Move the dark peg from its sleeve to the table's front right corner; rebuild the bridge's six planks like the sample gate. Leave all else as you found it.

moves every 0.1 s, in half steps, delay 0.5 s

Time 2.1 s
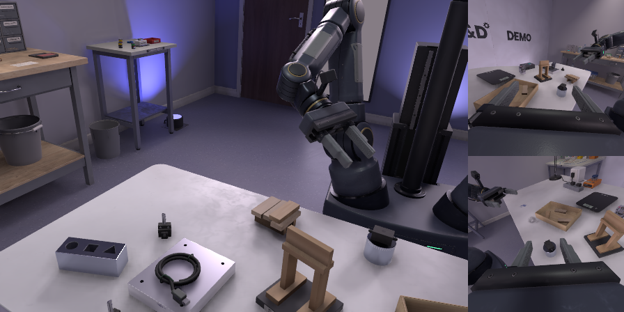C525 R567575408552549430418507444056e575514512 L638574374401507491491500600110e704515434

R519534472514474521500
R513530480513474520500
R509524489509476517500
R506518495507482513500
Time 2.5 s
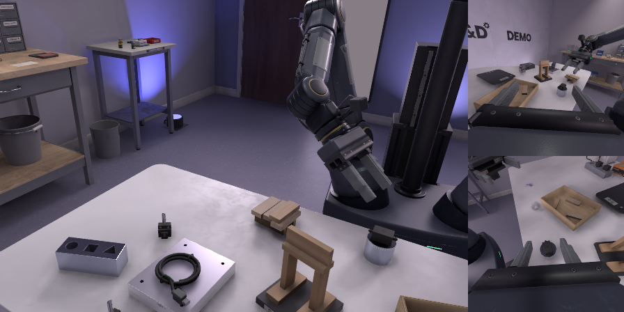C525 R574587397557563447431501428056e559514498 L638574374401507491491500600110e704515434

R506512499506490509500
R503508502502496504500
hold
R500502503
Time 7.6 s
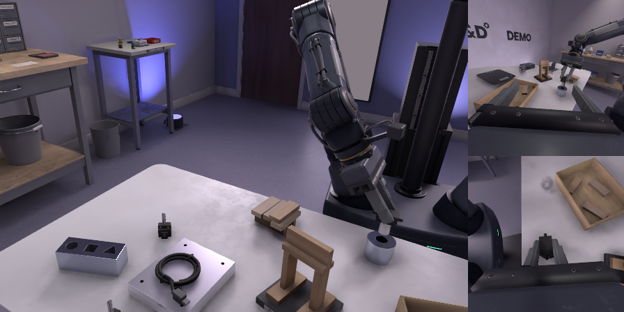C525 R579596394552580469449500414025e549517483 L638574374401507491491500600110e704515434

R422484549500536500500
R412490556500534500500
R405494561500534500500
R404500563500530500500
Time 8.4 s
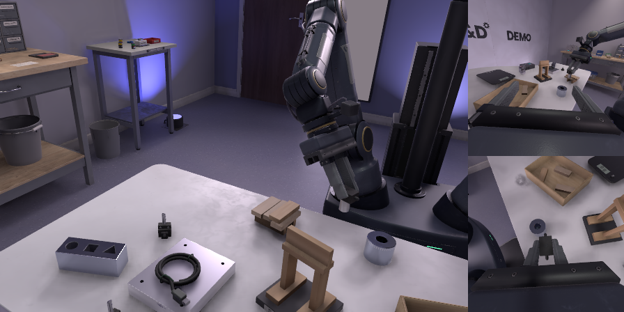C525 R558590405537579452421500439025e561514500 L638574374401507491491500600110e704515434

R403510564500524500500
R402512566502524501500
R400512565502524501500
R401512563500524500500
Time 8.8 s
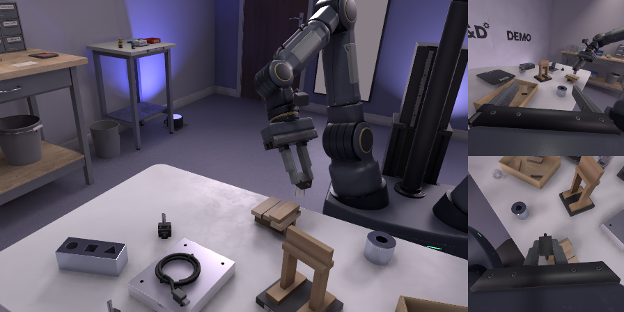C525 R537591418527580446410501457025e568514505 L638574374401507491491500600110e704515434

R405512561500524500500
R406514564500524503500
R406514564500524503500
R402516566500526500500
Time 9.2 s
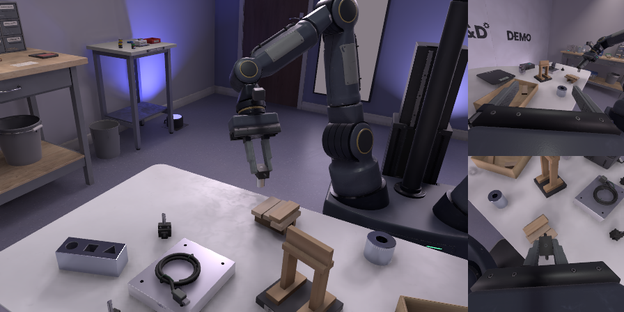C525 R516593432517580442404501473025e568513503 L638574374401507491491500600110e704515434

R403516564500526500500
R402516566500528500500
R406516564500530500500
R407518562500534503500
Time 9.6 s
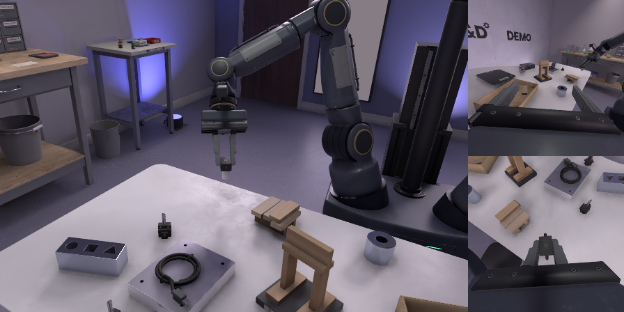C525 R496596445506580440400500490025e561514498 L638574374401507491491500600110e704515434

R412518559500536503500
R424514550500538500500e464520500
R440514539500538500500e478514503
R461512528500530503500
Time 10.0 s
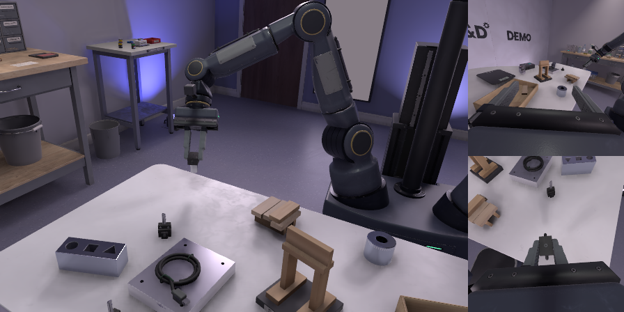C525 R475600459495580440401501510025e549517491 L638574374401507491491500600110e704515434

R481510515499522502500
R494508505500512500500
R500504500
R501502498
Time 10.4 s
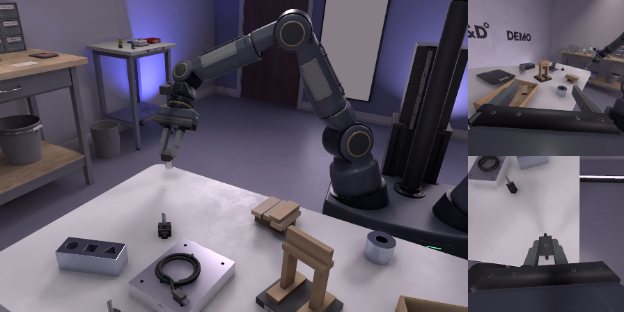C525 R457604470479580443407501536025e539522489 L638574374401507491491500600110e704515434

R502500501500500500500
R502500501
hold
hold
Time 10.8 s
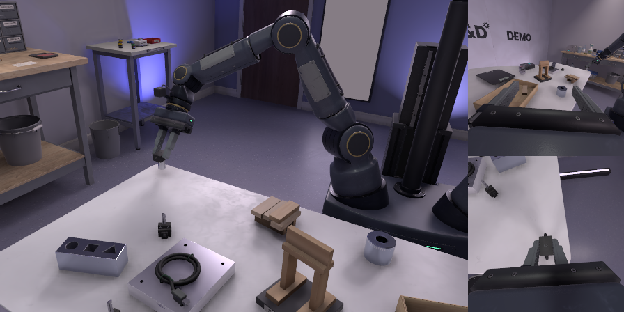C525 R453606473471580447412500548025e537523489 L638574374401507491491500600110e704515434

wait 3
R503496500
hold
R503498500
hold
hold
R502502501
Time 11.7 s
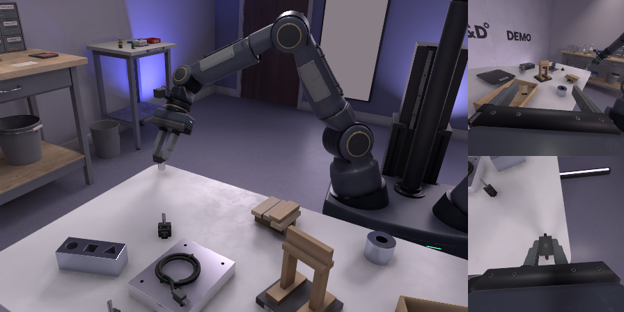C525 R452607473471580447412500548025e537524489 L638574374401507491491500600110e704515434

R500506500
R497512500500502500500
R497516500
R500514500
R500512500
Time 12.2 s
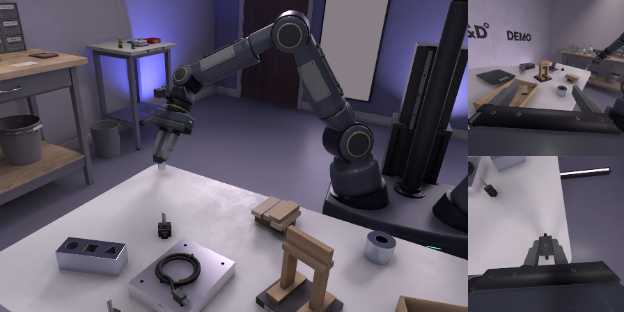C525 R453607473471580447412500548025e537524489 L638574374401507491491500600110e704515434

R502508501
hold
hold
R502502501500500500527
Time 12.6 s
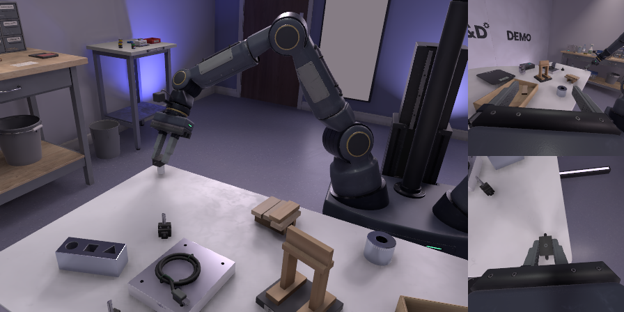C525 R452610473471580447413501549025e536524488 L638574374401507491491500600110e704515434

hold
hold
hold
hold
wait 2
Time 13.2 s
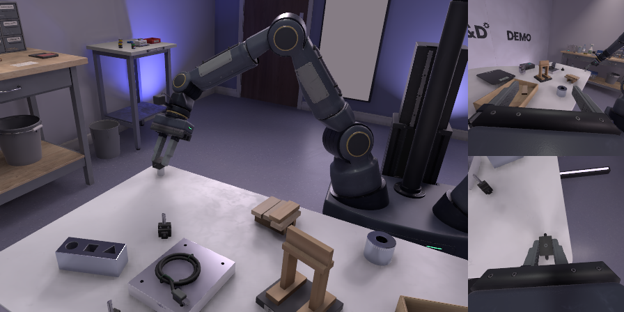C525 R452611472471580447413500549025e535525488 L638574374401507491491500600110e704515434

hold
R503492502
R504486505
R506476509
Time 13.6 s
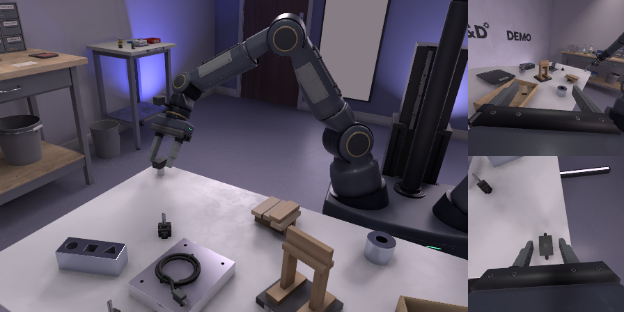C525 R452612472471580447413500549052e535525488 L638574374401507491491500600110e704515434

R507466513
R513452520
R518442526
R520436533
R522440537
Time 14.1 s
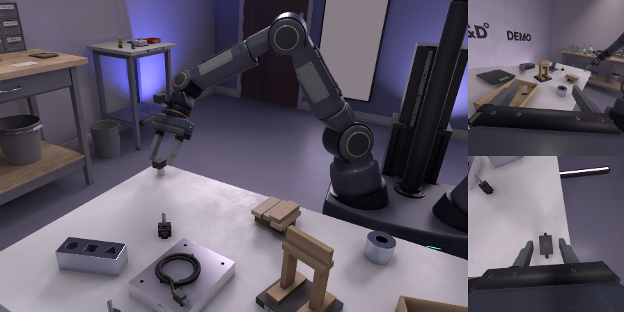C525 R452610473471580447413500549052e535525488 L638574374401507491491500600110e704515434

R519456532
R513472523
R506486512
hold
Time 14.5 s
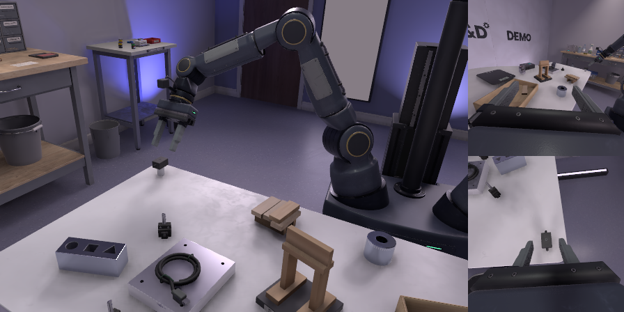C525 R455600478471580447413500549052e540522490 L638574374401507491491500600110e704515434

hold
hold
hold
B500501500
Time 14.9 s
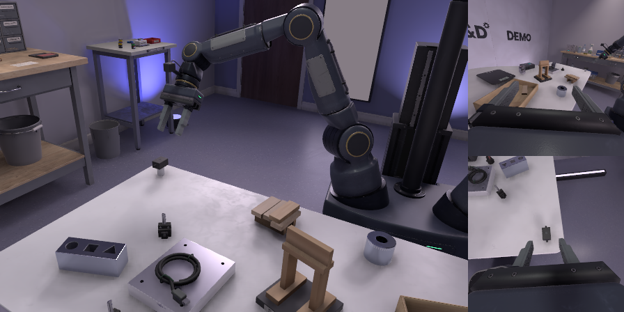C525 R458592483471580447413500549052e545519492 L638574374401507491491500600110e704515434

B500507500
B501519500
B502532500
B503544501
B503554501
B503560501
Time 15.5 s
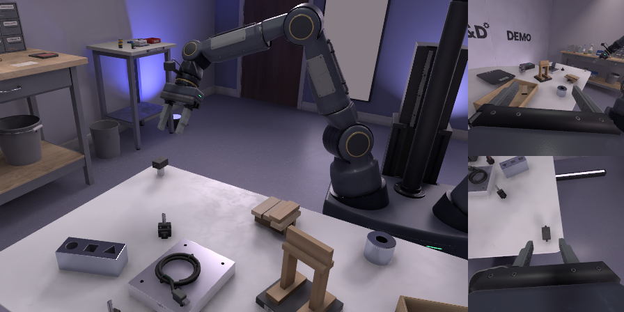C525 R458591483471580447413500549052e546519492 L638574374401507491491500600110e704515434

B504564500
R502500501 B504563500
B503561500
B502552501
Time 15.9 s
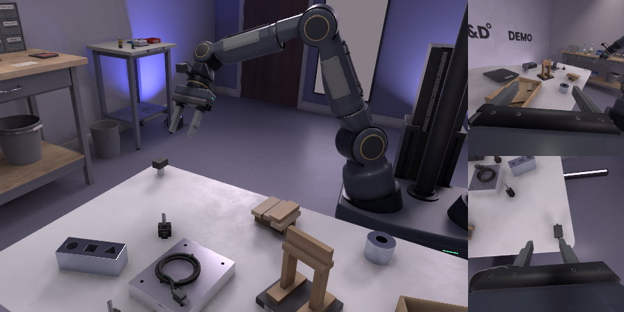C525 R469591478471580447413500549052e557519487 L649574369401507491491500600110e715515428

B502543501
B502530501
B501518500
hold
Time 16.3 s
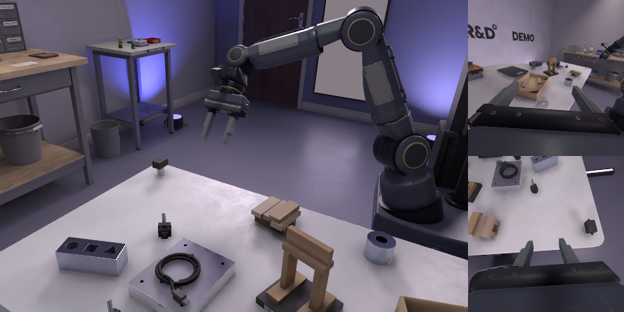C525 R493592467471580447413500549052e581519476 L673574357401507491491500600110e739515417

hold
hold
hold
hold
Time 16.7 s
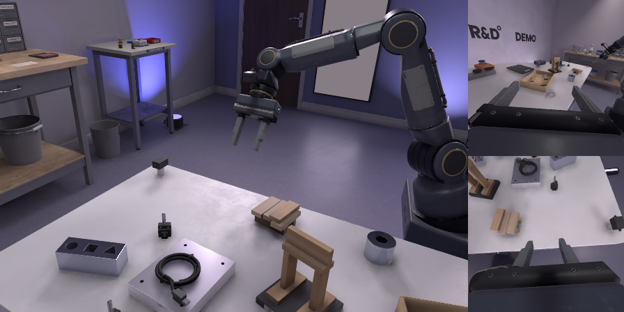C525 R511591458471580447413500548052e598519468 L691574350401507491491500600110e756515410

E493497
E471486
E440472
E414459
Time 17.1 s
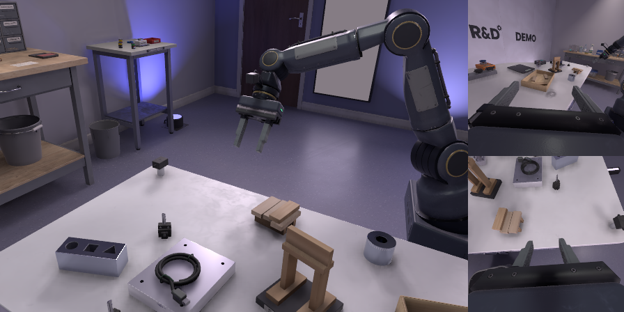C525 R512592458471580447413500548052e599519467 L692574349401507491491500600110e758515409

E406456
E420462
hold
hold
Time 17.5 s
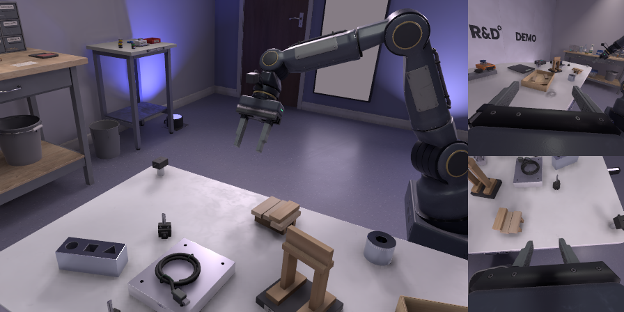C525 R512592458471580447412500548052e599519467 L692574349401507491491500600110e758515409

hold
hold
hold
hold
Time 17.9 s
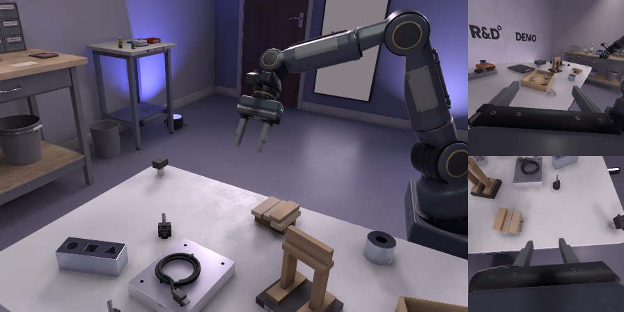C525 R512592458471580447412500548052e599519467 L692574349401507491491500600110e758515409

hold
R508496489500502500494
R517494475500506500500
R529494452498510502500
R541494432498510502504
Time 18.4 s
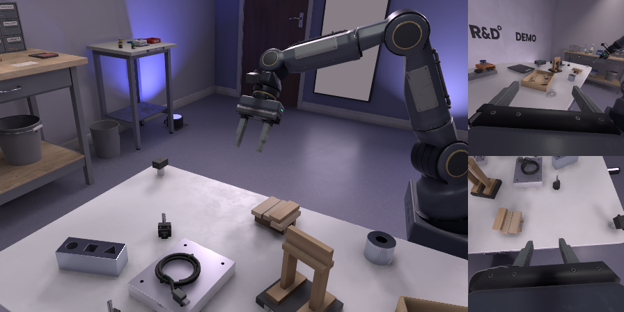C525 R512592458471580447412500548052e599519467 L692574349401507491491500600110e758515409

R549496420500510502500
R550500416500510502500
R553504412498508500500
R552506414498508500500
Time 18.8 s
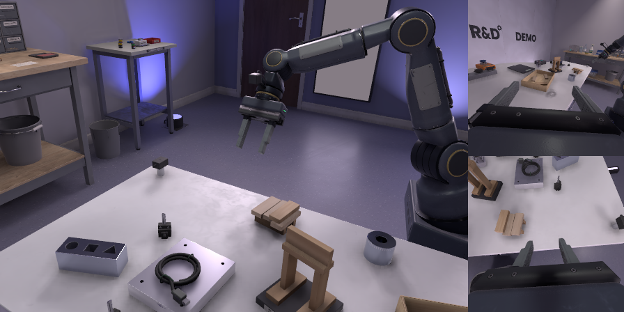C525 R515591453469579448415500552050e605517468 L692574349401507491491500600110e758515409

R550508418500510502500
R547510421500510502500
R533512441498510500500
R522514457498508500500
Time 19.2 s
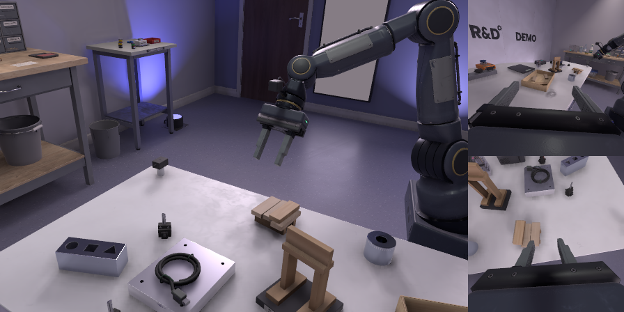C525 R524591437464579449418500557046e615514472 L692574349401507491491500600110e758515409

R512512480
R505506493
R500502500
R500502500
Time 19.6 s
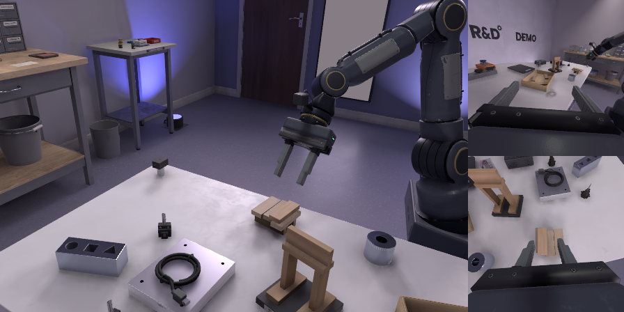C525 R534593420460578451422499563046e621513476 L692574349401507491491500600110e758515409

hold
hold
R500498502
hold
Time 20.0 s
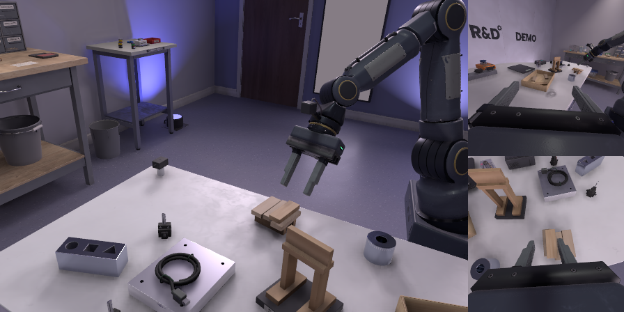C525 R536595416459578452424500565046e621513476 L692574349401507491491500600110e758515409

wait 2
R498504502
R495510503500502500500
R489520504
R487530506
R486534501
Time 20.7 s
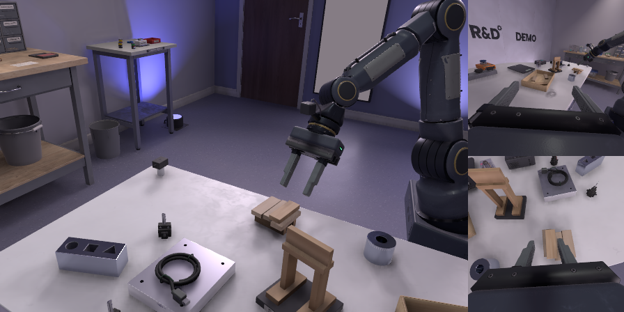C525 R536596416459578452424500565046e621513476 L692574349401507491491500600110e758515409

R486536497
R489532494498502502500
R493526495498502502475
R496518497500500500500
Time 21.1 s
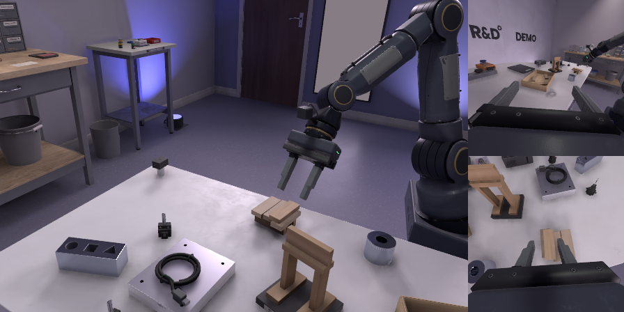C525 R533600416459578452424500565046e617513474 L692574349401507491491500600110e758515409

R500508498
R500502500
hold
hold
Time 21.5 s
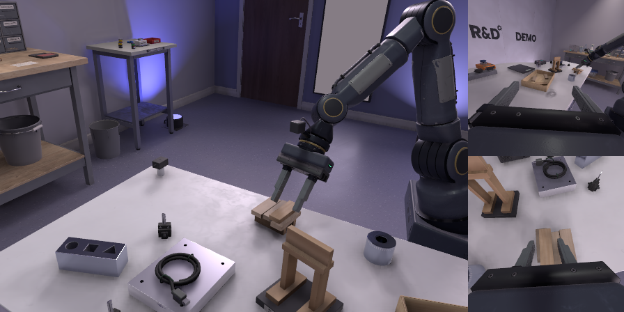C525 R531607415458577452425500566046e611514471 L692574349401507491491500600110e758515409

hold
hold
hold
R502494500
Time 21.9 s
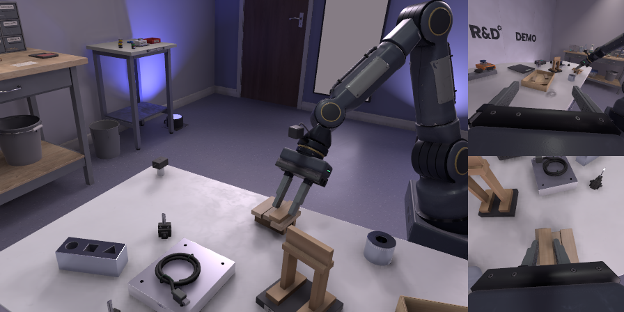C525 R531608415458577452425500566027e610515470 L692574349401507491491500600110e758515409

R500486502
R487478504
R470474507
R443480514500498500500
R419488520
R400496522
